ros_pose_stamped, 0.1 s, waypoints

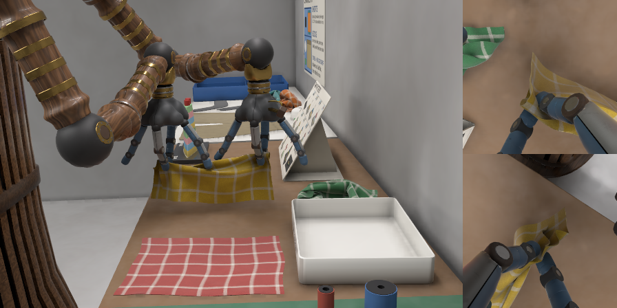R 334 160 139, 0 0 -100, 20 98 0, 0, tips 0 -13 181, 124 0 174, 0 5 181, -116 0 177. L 590 164 140, 0 0 -100, -26 -97 0, 0, tips 0 5 179, 116 0 177, -2 -12 178, -124 0 174. Base. Camera 589 -1220 522, -5 97 -26, 100 5 -4
right_pose: {position: {x: 0.3337, y: 0.1595, z: 0.1386}, orientation: {x: -0.102, y: -0.995, z: 0.000, w: 0.002}}
right_gripper: {position: 0.0000}
right_thumb: {thumb_x: 0.0000, thumb_y: -0.0128, thumb_z: 0.1811}
right_index: {index_x: 0.1239, index_y: 0.0001, index_z: 0.1742}
right_middle: {middle_x: 0.0000, middle_y: 0.0050, middle_z: 0.1812}
right_ring: {ring_x: -0.1159, ring_y: -0.0002, ring_z: 0.1772}
left_pose: {position: {x: 0.5903, y: 0.1645, z: 0.1405}, orientation: {x: -0.992, y: 0.129, z: -0.001, w: 0.001}}
left_gripper: {position: 0.0000}
left_thumb: {thumb_x: 0.0000, thumb_y: 0.0051, thumb_z: 0.1787}
left_index: {index_x: 0.1156, index_y: 0.0001, index_z: 0.1769}
left_middle: {middle_x: -0.0015, middle_y: -0.0117, middle_z: 0.1785}
left_ring: {ring_x: -0.1236, ring_y: -0.0001, ring_z: 0.1744}
base: {forward: 0.0000, left: 0.0000, turn_left: 0.000}

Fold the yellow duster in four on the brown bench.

right_pose: {position: {x: 0.3332, y: 0.1649, z: 0.1349}, orientation: {x: -0.102, y: -0.995, z: 0.000, w: -0.002}}
right_thumb: {thumb_x: 0.0000, thumb_y: 0.0169, thumb_z: 0.1616}
right_index: {index_x: 0.1300, index_y: 0.0001, index_z: 0.1703}
right_middle: {middle_x: -0.0002, middle_y: -0.0332, middle_z: 0.1531}
right_ring: {ring_x: -0.1158, ring_y: -0.0002, ring_z: 0.1773}
left_pose: {position: {x: 0.5898, y: 0.1704, z: 0.1372}, orientation: {x: -0.991, y: 0.137, z: 0.000, w: 0.002}}
left_thumb: {thumb_x: 0.0000, thumb_y: -0.0197, thumb_z: 0.1612}
left_index: {index_x: 0.1152, index_y: 0.0001, index_z: 0.1771}
left_middle: {middle_x: 0.0000, middle_y: 0.0220, middle_z: 0.1532}
left_ring: {ring_x: -0.1295, ring_y: -0.0001, ring_z: 0.1701}
base: {forward: 0.0001, left: 0.0004, turn_left: 0.000}
